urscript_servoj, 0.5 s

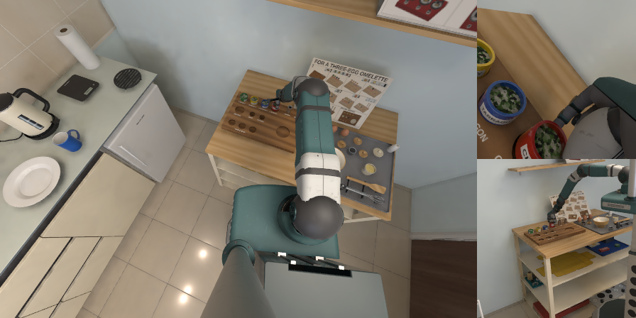R joints 0 80 63 0 0, 760 13 928, 0 0 -100, 100 -1 0, 29, tips 15 16 124, 15 75 125, 6 45 63. Torso joints 886. Base. Camera -2 179 1814, 39 4 -92, 10 -100 0
servoj([0.0030, 1.3882, 1.1020, 0.0024, 0.0060])
rq_move(178)
set_thumb([0.015, 0.016, 0.124])
set_index([0.015, 0.075, 0.125])
set_middle([0.006, 0.045, 0.063])
set_torso([0.886])
set_base([0.000, 0.000, 0.0000])

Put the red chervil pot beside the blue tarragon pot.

servoj([0.0026, 1.4240, 1.0682, 0.0000, 0.0062])
rq_move(218)
set_thumb([0.016, 0.029, 0.122])
set_index([0.016, 0.061, 0.123])
set_base([0.000, 0.000, -0.0003])
